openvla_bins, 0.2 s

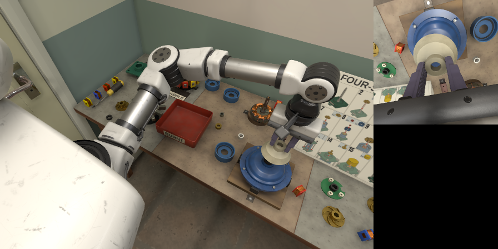R 268 56 600, 0 63 78, -84 -42 34, 32. Base. Camera 1499, -1 -63 -77

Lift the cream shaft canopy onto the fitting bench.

145 146 107 128 128 128 56 128 128 128
